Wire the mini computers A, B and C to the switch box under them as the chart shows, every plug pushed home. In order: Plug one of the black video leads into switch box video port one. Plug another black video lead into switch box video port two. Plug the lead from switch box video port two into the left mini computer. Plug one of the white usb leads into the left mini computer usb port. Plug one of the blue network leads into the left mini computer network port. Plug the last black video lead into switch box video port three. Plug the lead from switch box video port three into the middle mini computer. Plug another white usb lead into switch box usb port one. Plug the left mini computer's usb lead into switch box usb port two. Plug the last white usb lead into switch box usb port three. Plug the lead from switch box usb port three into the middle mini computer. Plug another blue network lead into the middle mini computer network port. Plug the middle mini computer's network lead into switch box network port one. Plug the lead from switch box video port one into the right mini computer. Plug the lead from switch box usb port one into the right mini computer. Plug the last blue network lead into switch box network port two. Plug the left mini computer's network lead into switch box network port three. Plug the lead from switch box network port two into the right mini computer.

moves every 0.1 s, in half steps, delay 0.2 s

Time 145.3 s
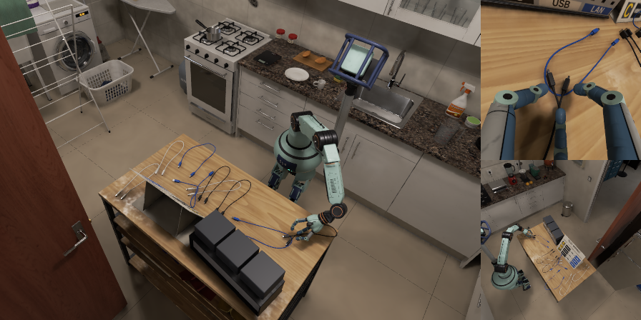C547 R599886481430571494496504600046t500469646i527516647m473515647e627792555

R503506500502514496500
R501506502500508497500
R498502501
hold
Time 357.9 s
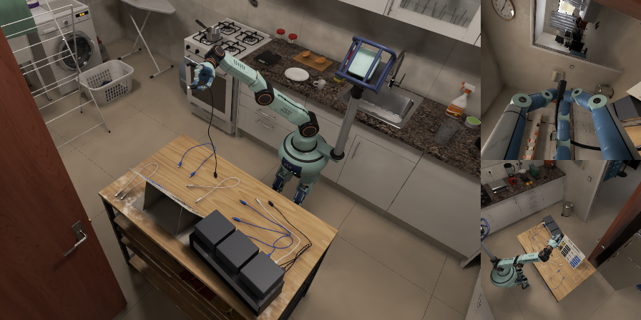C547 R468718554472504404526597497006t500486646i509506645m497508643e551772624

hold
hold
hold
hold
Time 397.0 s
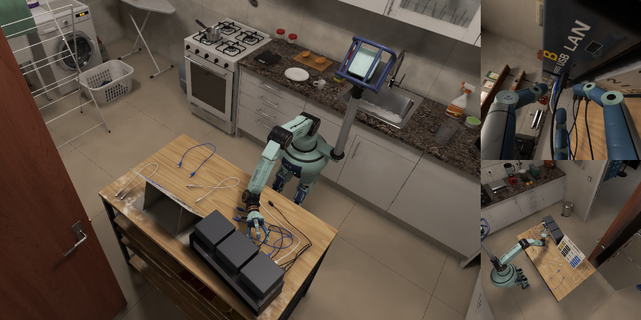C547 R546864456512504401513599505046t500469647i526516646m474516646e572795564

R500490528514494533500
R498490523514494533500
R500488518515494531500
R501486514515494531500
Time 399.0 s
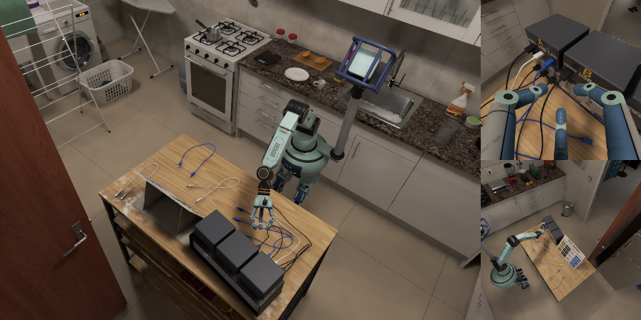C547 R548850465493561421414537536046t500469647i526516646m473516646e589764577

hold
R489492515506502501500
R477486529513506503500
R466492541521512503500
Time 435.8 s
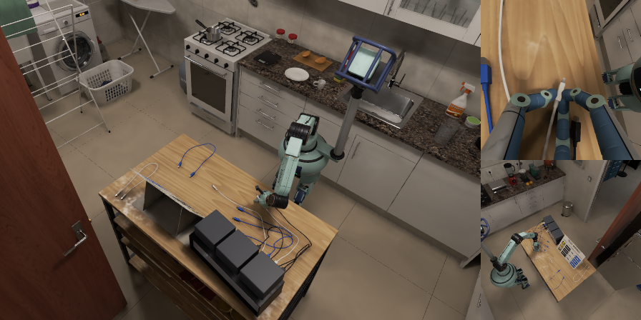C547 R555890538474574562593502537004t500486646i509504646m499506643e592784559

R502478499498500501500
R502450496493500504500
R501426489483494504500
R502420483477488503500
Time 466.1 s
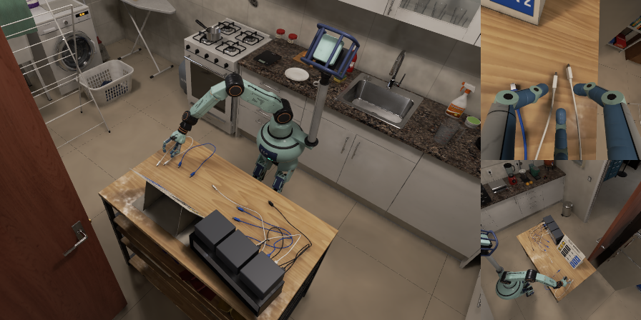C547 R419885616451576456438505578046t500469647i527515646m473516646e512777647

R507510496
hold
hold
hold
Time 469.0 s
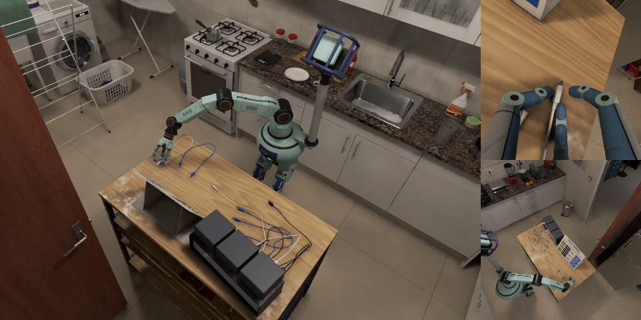C547 R402895608464575444417502556027t500477646i520511647m484510645e499804649

Rm490504504
Rm489504504
Rm488505504
Rt500505500i496498500m498499503
R499510498m499499502
R499512498t500505500i496497500m500499502
R499512498t500505500i496497500m501498502
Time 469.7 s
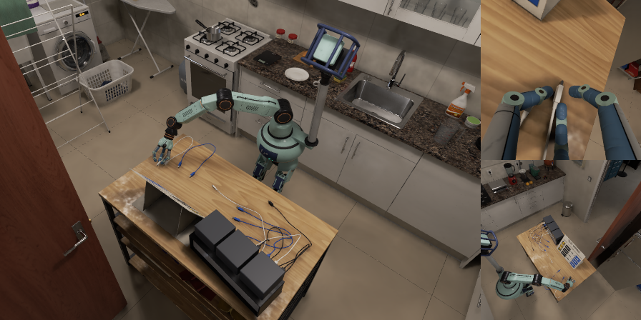C547 R403896609464575445417502556025t500478646i519511647m485510645e499804649

R500512497t500505500i496497500
R499514496t500505500i495498500m500498502
Rt500499500i495498500m494500502
Ri495497500
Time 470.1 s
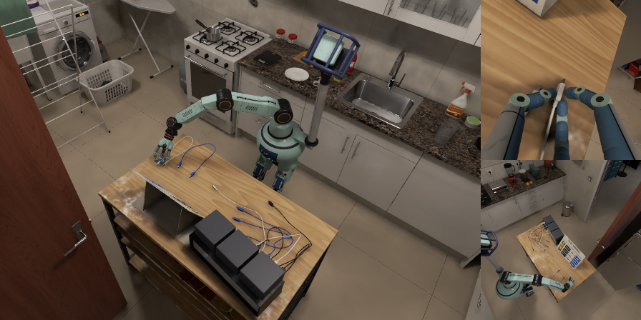C547 R402897609464575445417502556012t500484647i514508647m492507645e499804649

Ri495497499
Rt500502499i499499499m495499502
Rt500511495i490494493m505493496
Rt500520490i479488485m516487488
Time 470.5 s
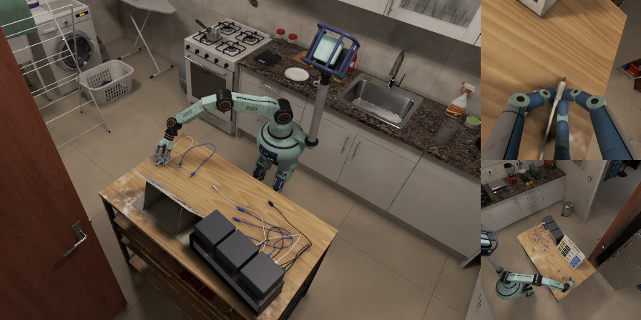C547 R402897609464575445417502556009t500483647i509506647m494507644e499805649

Rt500525485i472484477m522483481
Ri473484478m520484482
R499502498t500523486
R499494498i473484477m519484483
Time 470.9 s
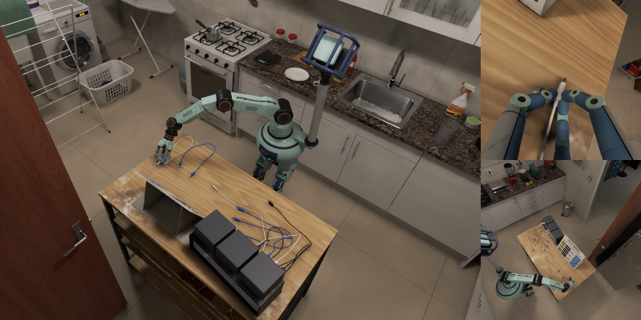C547 R402898609464575445417502556004t500486646i507505645m497506643e499805649

R499480498
R500458500t500518490i479487484m514488488
R501458502t500516491i481488486m512489490
R503480500
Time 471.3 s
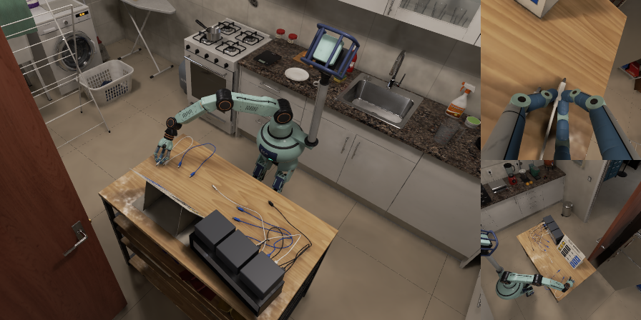C547 R402896608464575444417502556003t500486646i507505645m497506643e499804649

hold
hold
hold
R500488500
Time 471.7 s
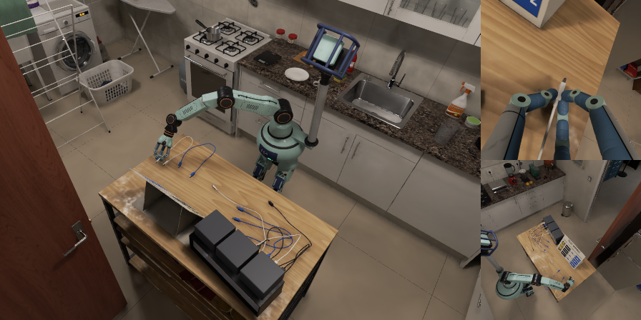C547 R403890608464575444417502556004t500486646i507505645m497506643e500800649

R500474500500500503500
R500462500
R500454500498500504500
R501450502498500504500
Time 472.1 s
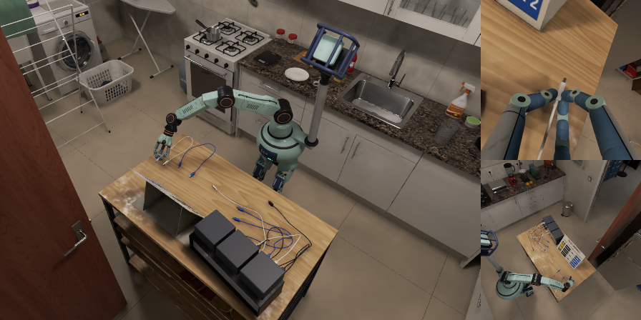C547 R402888608464575444417502556004t500486646i507505645m497506643e501798649

R501446502500500506500
R502436499500502506500
R502426499497502505500
R503414500495502507500
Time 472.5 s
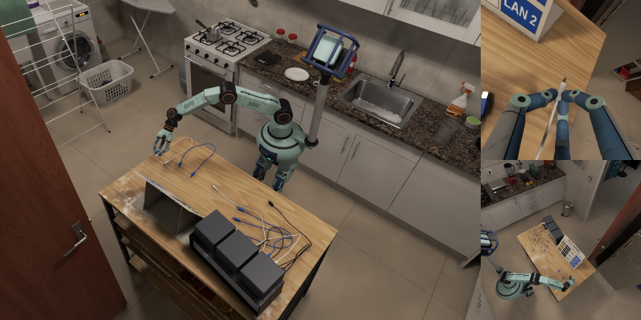C547 R402877609461573444417499556004t500486646i507505645m496506643e504791650

R503402503495504507500
R503396503495506507500
R503396500492506507500
R503400500491506505500
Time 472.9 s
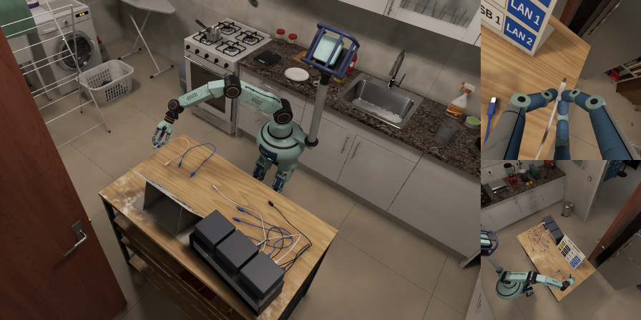C547 R403858609456569443419497558004t500486646i507505645m496506643e510780650

R503400503490508503500t500516492i480488485
R504400502487510503500
R504400502486510502500
R504398502483510502500i481488486m513489490
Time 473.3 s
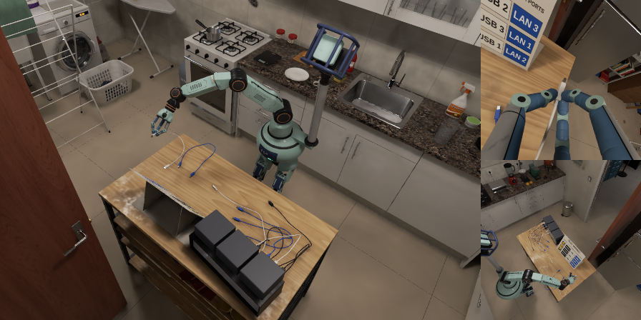C547 R403836609450564441422497563004t500486646i507505645m496506643e517770651

R505400503482512500500
R507402505479512497500
R505404503478512495500
R505404503475514495500
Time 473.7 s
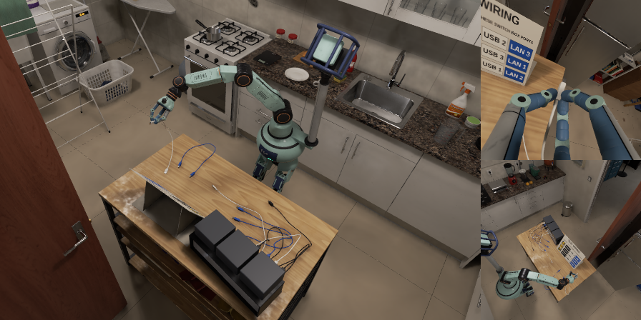C547 R404813609444556438428505569004t500486646i507504645m496506643e524762652

R505408503474514494500
R507412505474512491500
R507414505471512491500
R507420505470512489500
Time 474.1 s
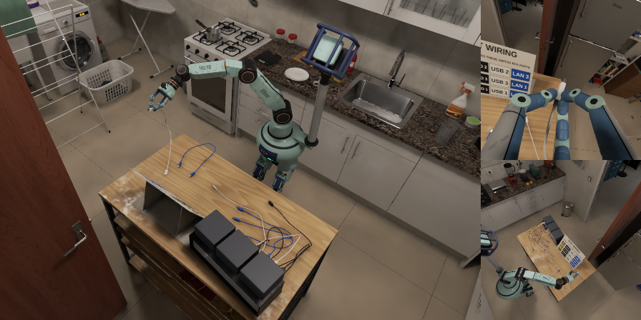C547 R405792610440546435436521574004t500486646i507504645m496506643e529758654

R507422505470510486500
R507426505469510485500
R505432506469510485500
R507434505467508483500
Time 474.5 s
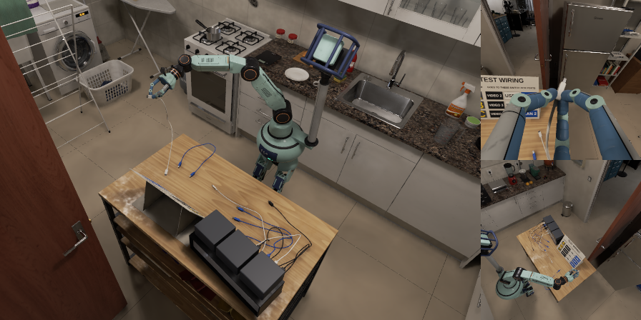C547 R406774611438537431445543572004t500486646i507504645m496506643e532755655

R507440505469506482500
R507444505469506482500
R507448505469506482500
R508448506470504481500
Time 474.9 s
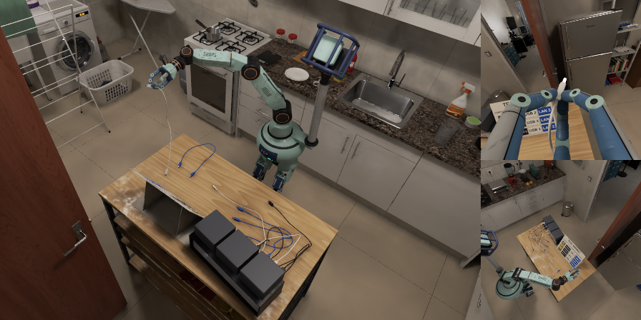C547 R408759612437528427457565562004t500486646i507504645m496506643e533755657

R508452506470502481500
R508454506469502479500
R508458506472502479500
R508460506470502478500
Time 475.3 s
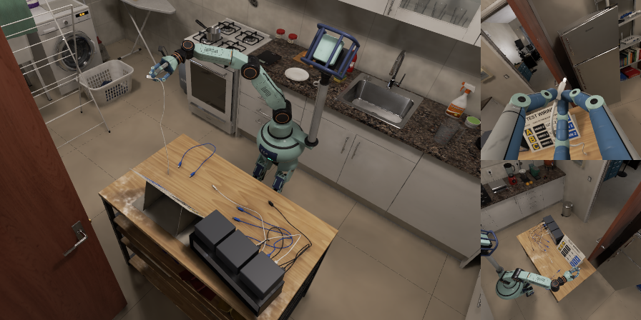C547 R409748613438520424470583546004t500486646i507504645m496506643e533755658

R508462506470500478500
R511464506472498479500
R511468509475500480500
R513470510479500481500
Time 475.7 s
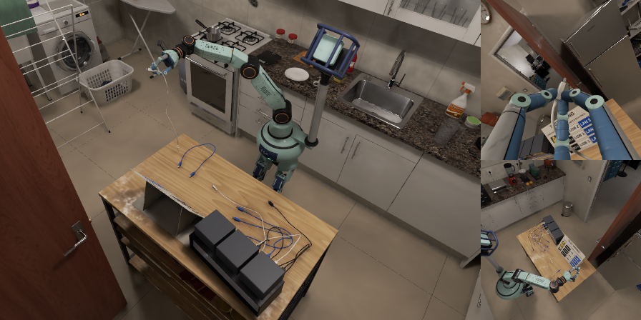C547 R411739615440513421485595527004t500486646i507504645m496506643e532755659

R515474508481500484500
R511478506483500486500
R505484506485498486500
R504486505488498489500
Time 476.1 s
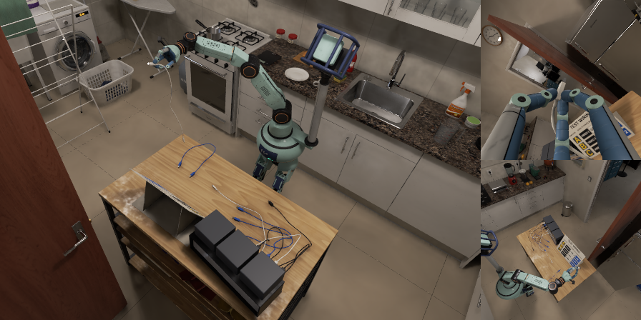C547 R414732616442507419499599510004t500486646i507504645m496506643e533754661

R505488506489500491500
R510488505491500492500
R510492505495500494500
hold
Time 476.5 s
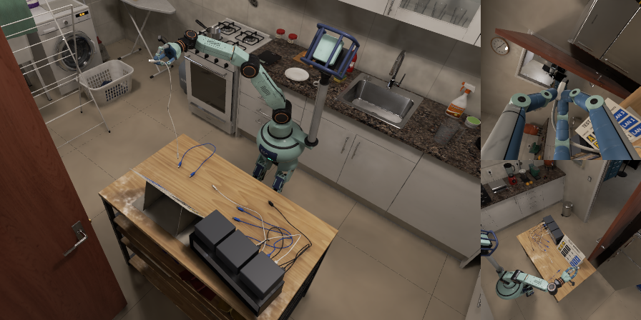C547 R415728618443505418508600500004t500486646i507504645m496506643e533754661

R501500502
hold
hold
hold
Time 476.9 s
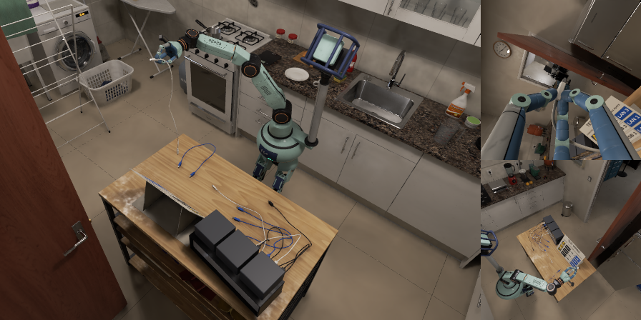C547 R416728618443504418510599498004t500486646i507504645m496506643e534754662

hold
hold
hold
hold
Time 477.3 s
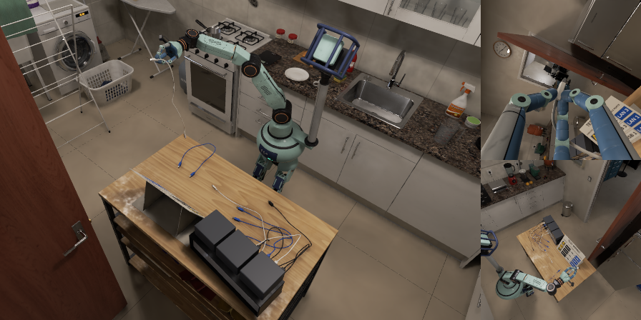C547 R416727618443504418510599498004t500486646i507504645m496506643e534754662

hold
hold
hold
hold
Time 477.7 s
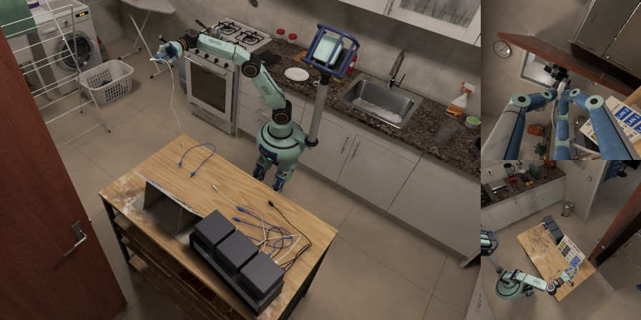C547 R416727618443504418510599498004t500486646i507504645m496506643e534754662

hold
hold
hold
hold
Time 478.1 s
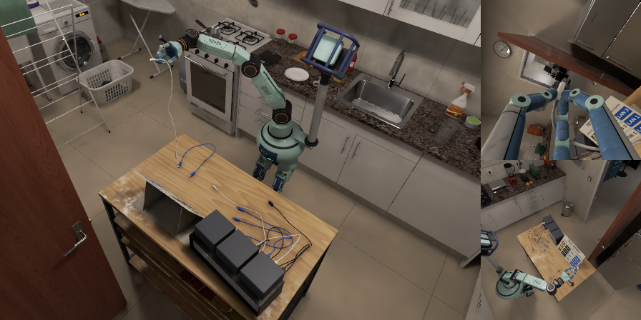C547 R416727618443504418510599498004t500486646i507504645m496506643e534754662

hold
hold
R502500499
R509500495500498500500
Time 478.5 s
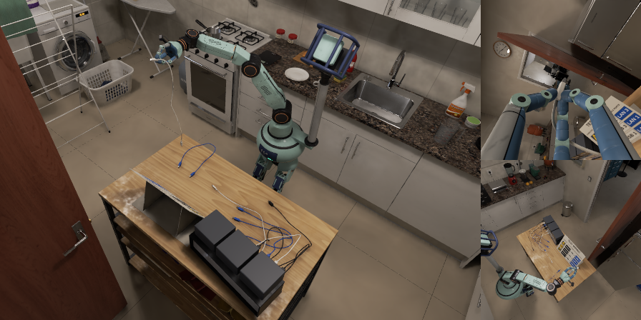C547 R416727618443504418510599498004t500486646i507504645m496506643e534754662

R516498488500494500500
R520498486500492500500
R520502486500492500500
R518504487500492500500
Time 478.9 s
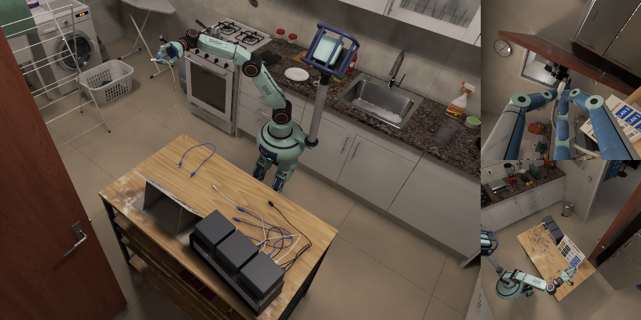C547 R418727617444504417510599498004t500486646i507504645m496506643e535753661

R521502487500492500500
R528504481502490499500
R537504476502486499500
R546508468500482500500
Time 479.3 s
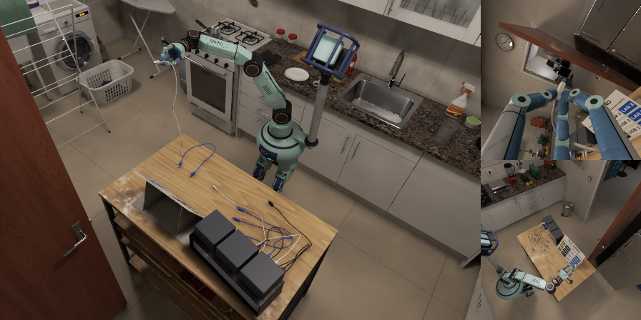C547 R422728615449504414510599498004t500486646i507504645m496506643e537751660

R554512464500480500500t500518490i479488485m514488489
R557516462500478500500
R555516463500478500500t500520488i477486482m517487486
R551522464502480499500t500523487i475485479m519485484
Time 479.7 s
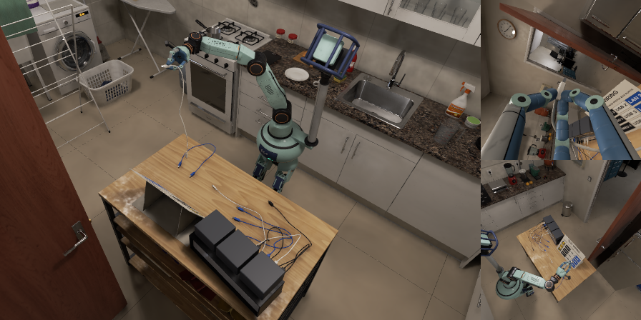C547 R433730607460504408510599500004t500486646i507504645m496506643e542749658

R551526464502480499500t500524486i473484477m520484482
R552524463500478500500
R555520463500478500500t500523486
R554522462502478499500
